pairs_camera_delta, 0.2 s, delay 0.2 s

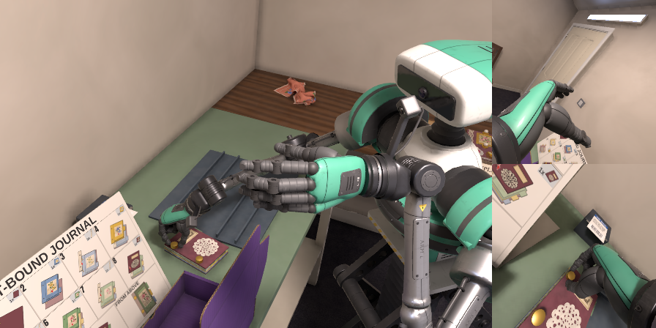R -200 217 1328, -5 83 56, -96 -19 19, 11, tips 14 28 124, 16 64 125, 6 45 63, -10 42 56, -22 42 51. L 28 -8 675, -90 -20 39, 44 -28 86, 96, tips 15 12 123, 21 -106 124, 4 -106 125, -13 -107 122, -28 -104 102. Base. Camera 979, 6 -83 -56

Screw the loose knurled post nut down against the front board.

R: position x=+3 y=-2 z=+4 rotation rx=+2.7 ry=-37.6 rz=-25.4 grip=+3 thumb thumb_x=+0 thumb_y=-2 thumb_z=+0 index index_x=+0 index_y=+2 index_z=+0 middle middle_x=+0 middle_y=+0 middle_z=+0 ring ring_x=+0 ring_y=-1 ring_z=+0 little little_x=+0 little_y=+0 little_z=+0 | L: position x=+0 y=+0 z=+0 | base forward=+0 left=+0 turn_left=+0.0
